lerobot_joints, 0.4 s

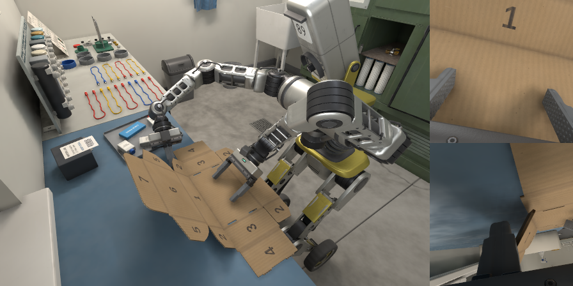R joints 95 52 -106 78 -31 56 -78, 538 -178 831, 13 79 -59, -99 16 -1, 0. L joints 129 -7 -130 123 -126 69 -38, 428 -4 818, 81 0 -59, 0 -100 0, 100. Torso joints 241. Base. Camera 700 422 1428, -38 -67 -64, -86 50 -2
{"right_j1.pos": 95.2, "right_j2.pos": 52.2, "right_j3.pos": -106.0, "right_j4.pos": 78.4, "right_j5.pos": -31.2, "right_j6.pos": 56.0, "right_j7.pos": -78.1, "right_grip.pos": 0, "left_j1.pos": 128.7, "left_j2.pos": -6.9, "left_j3.pos": -129.8, "left_j4.pos": 123.3, "left_j5.pos": -125.7, "left_j6.pos": 69.2, "left_j7.pos": -37.7, "left_grip.pos": 91, "t1.pos": 241.5, "forward.pos": 0.0, "left.pos": 0.0, "turn_left.pos": 0.0}

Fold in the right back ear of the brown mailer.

{"right_j1.pos": 108.5, "right_j2.pos": 55.2, "right_j3.pos": -114.3, "right_j4.pos": 96.8, "right_j5.pos": -41.5, "right_j6.pos": 47.8, "right_j7.pos": -58.1, "right_grip.pos": 0, "left_j1.pos": 127.5, "left_j2.pos": -6.8, "left_j3.pos": -130.5, "left_j4.pos": 122.9, "left_j5.pos": -125.3, "left_j6.pos": 67.8, "left_j7.pos": -38.2, "left_grip.pos": 91, "t1.pos": 241.1, "forward.pos": -0.1, "left.pos": -0.1, "turn_left.pos": 0.0}
